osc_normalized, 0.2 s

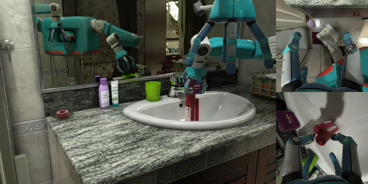R 375 -609 1068, 12 -49 -86, 53 76 -36, 65, tips 0 -39 123, 39 0 123, 0 39 123, -39 0 123. L 285 -54 1250, 0 0 -100, 0 -100 0, 126, tips 0 73 123, 73 0 123, 0 -73 123, -73 0 123. Camera 325 455 1315, 26 -93 -25, -96 -27 -1

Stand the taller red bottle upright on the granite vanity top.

[0.025, -0.016, -0.051, -0.001, 0.001, -0.056, -0.03, 0.000, 0.000, 0.000, 0.000, 0.000, 0.000, 0.000, 0.000, 0.000, 0.000, 0.000, 0.000, 0.000, 0.000, 0.000, 0.000, 0.000, 0.000, -1.00, 0.000, 0.000, 0.000, 0.000, 0.000, 0.000, 0.000, 0.000, 0.000, 0.000, 0.000, 0.000]
